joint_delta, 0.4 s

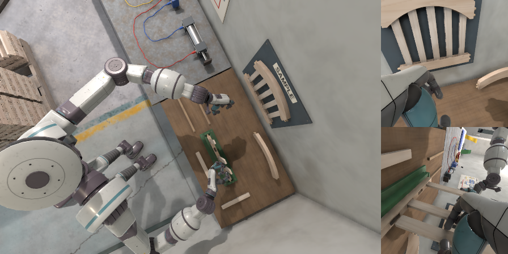R joints -15 40 37 124 82 -34 -107, 533 -549 186, 86 -37 -36, 40 92 0, 11, tips 24 35 134, 26 77 136, 8 56 79. L joints 93 10 -81 79 58 -51 61, 776 -290 200, -16 -42 -89, -94 35 0, 24, tips 24 -28 133, 25 -89 135, 9 -55 93. Torso joints 502. Base. Camera 514 -264 1407, 4 4 -100, 68 -73 0

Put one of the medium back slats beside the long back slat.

R500490484487512511468489t501514494i502488494m500499501 L500500500500500500500501t500500500i500500500m500500500 B500500500
